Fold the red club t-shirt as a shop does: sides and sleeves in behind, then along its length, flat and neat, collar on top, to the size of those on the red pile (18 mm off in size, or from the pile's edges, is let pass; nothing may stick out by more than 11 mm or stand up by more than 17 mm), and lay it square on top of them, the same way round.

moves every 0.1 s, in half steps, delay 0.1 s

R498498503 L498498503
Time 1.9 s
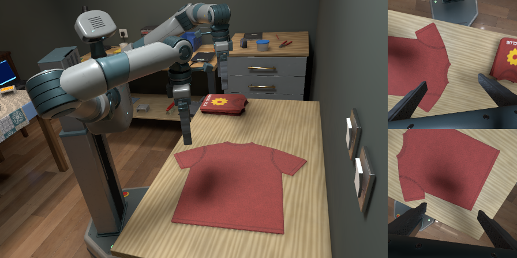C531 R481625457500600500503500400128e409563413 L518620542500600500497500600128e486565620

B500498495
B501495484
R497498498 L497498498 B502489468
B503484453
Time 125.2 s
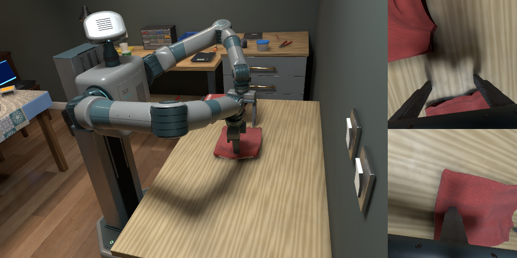C531 R526690514506597524522476595000e471599435 L541691575500600500593500463105e526593653

L499458502
L498448499
L498440499
L498436499
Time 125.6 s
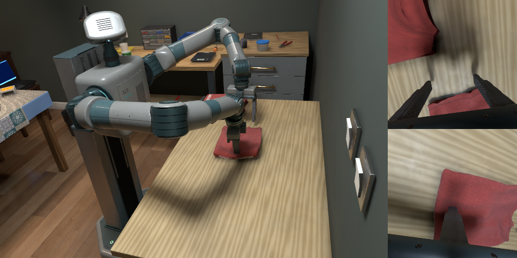C531 R526690514506597524522476595000e471599435 L541685576500600500593500463105e525591655

L498434499
L498438499e491470499
L497444501
L498452499
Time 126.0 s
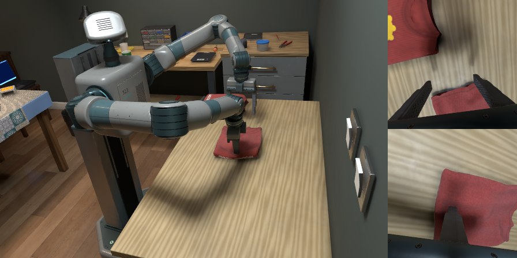C531 R526690514506597524522476595000e471599435 L541675576500600500593500463105e523587657

L496468499
L498482499
hold
L498496499
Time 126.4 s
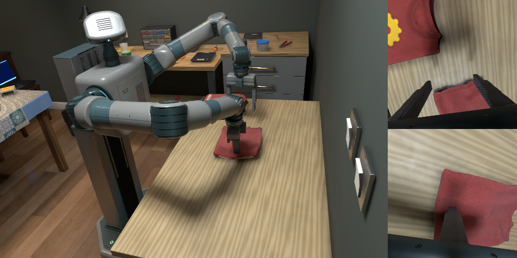C531 R526690514506597524522476595000e471599435 L541670576500600500593500463105e522584657

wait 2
R498494499 L503498495500506500497
R497486501 L509498489500514500494
R496476499 L513498484499520502500
R494470498498500499510 L517498482499524502496
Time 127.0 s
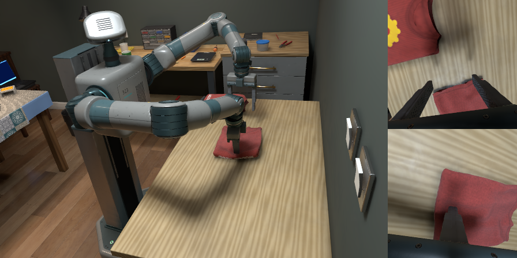C531 R526689514506597524522476595000e471598435 L542670575500600500592500460099e522584656

R492464497497500501507 L517498478499528502500
R488464497496500499506 L518498476499532502495
R483464496494500498500 L519498472499536502500
R478466497492500497506 L520498470499538502495
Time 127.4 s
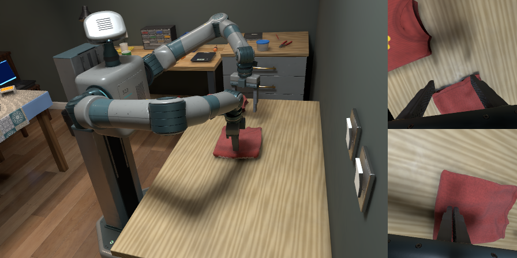C531 R526684514506597522522477595008e470595435 L545670572498600499585501447090e524585653

R473468497489500498500 L519498467499538502500
R470470494488500497508 L519498464499540502495
R466476494487500498500 L518498462499542502500e520502456
R461478493485502497508e496456517 L519498457498544503495e519502453
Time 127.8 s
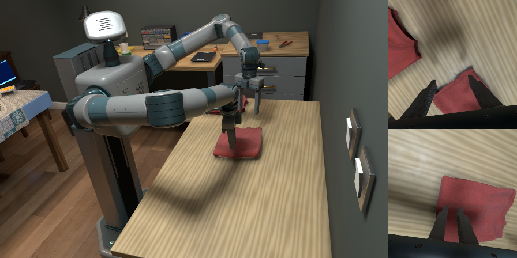C531 R522680514507598517522481596022e469589436 L548670567497600499572502431080e527586648

R457484493483502496500e497456519 L515498455498546503500
R457486493483502496508e497456522 L513498451498546503494
R457492493482500498500 L513500448496546502500
R458494491482500498506 L513500444496548502495
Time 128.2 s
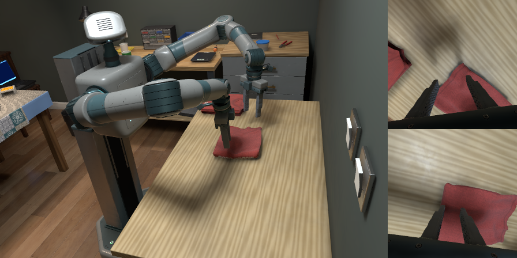C531 R516677513509599509522489597038e468582438 L551670561494600500553503415069e530586641

R461496493485500497500 L510500442496548502500
R464498493487502498500 L508500441499546502495
R474498495 L507500440499544502500
R483498496494500498500 L505502438499544502495
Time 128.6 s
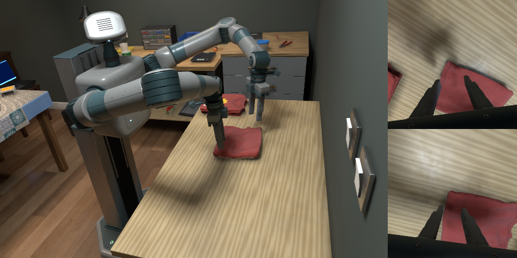C531 R510676512510599500522497597044e468577441 L553670552493600500530502405059e533587632

L503502435498542503500
L501502433496540502496
R498498499500500500500 L498502434497538501500
L495502435497536501497
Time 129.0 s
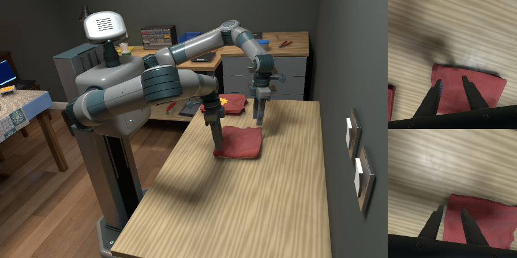C531 R509676512511599498522500597044e468576443 L554671542491600501507502400050e535589622

L493502435499532502500
L492502437499530502500
L492502437499526502500
L490504438499524502500
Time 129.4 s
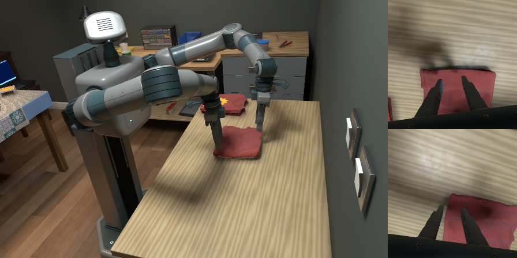C531 R509676512510599498523500597044e468576443 L553672532490599502488501401047e537591612

L489504440e503506435
L487504443500508500497
L486504445
L486504450
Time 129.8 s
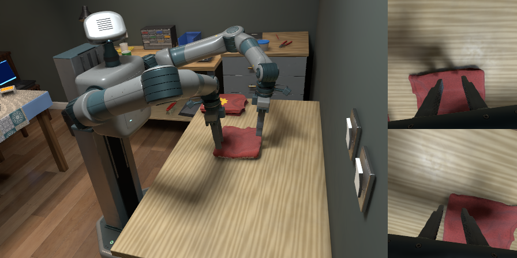C531 R509676512510599498523500597044e468576443 L551673523489599503478500402045e537591602

L484506451498500499500
L484506456
L483506457
L482506462
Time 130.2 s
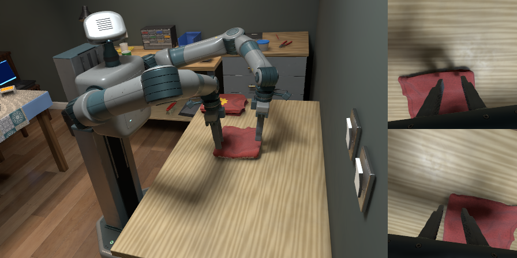C531 R509676512510599498523500597044e468576443 L549674515490599503478500402044e537592595

L483504465
L482504469
L484504473
L485504476
